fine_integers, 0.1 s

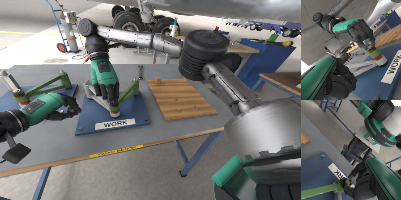R 504 -119 96, 0 0 -100, -100 3 0, 7, tips 15 32 125, 15 64 126, 7 43 74, -10 41 66, -22 39 59. L 532 10 56, 36 -47 -80, -48 65 -60, 0, tips 15 -41 123, 21 -51 125, 4 -50 125, -12 -51 122, -27 -53 110. Base. Head -31 30. Camera 169 -47 373, 63 -45 -64, -51 -86 11
50357,-11867,9563,-21877,22515,-46,689,1514,3180,12463,1533,6401,12562,657,4335,7387,-1010,4061,6563,-2165,3884,5937,53211,1001,5563,-8800,26626,-8750,0,1472,-4116,12346,2113,-5115,12545,402,-4988,12452,-1227,-5116,12169,-2715,-5256,10953,0,0,0,-5428,5174

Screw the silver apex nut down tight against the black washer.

50250,-11898,9521,-19300,24768,-48,0,1514,3280,12463,1533,6201,12561,652,4343,7406,-1014,4067,6566,-2137,3877,5937,53216,995,5555,-8801,26627,-8749,0,1550,-4392,12257,2082,-4912,12454,403,-4966,12437,-1227,-5109,12170,-2710,-5252,10954,0,4,1,-5422,5174
